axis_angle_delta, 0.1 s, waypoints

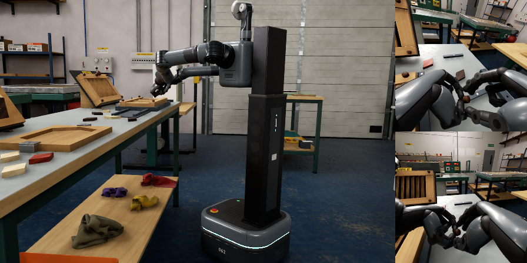R 756 14 938, -5 60 -80, 98 19 8, 26, tips 16 26 124, 25 68 125, 6 68 125, -13 40 67. L 758 32 912, 18 -69 -71, -84 -48 25, 0, tips 16 -34 108, 24 -50 109, 6 -44 68, -13 -41 60. Base. Camera -1088 1546 1051, 69 -71 -17, -72 -70 2

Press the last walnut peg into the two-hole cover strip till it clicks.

right position: 0.0 0.1 0.0; rotation: -0.35 0.87 0.35 0.3; gripper: 0.8; thumb: 0.1 1.0 0.0; index: -0.1 -1.0 0.0; middle: 0.0 -1.0 0.0; ring: 0.0 0.0 0.0
left position: 0.0 -0.2 0.0; rotation: 0.94 0.11 0.33 0.3; thumb: 0.3 -0.5 -0.2; index: 0.0 0.4 -0.2; middle: 0.0 0.0 -0.1; ring: 0.0 0.0 -0.1
base: 0.0 0.0 0.1
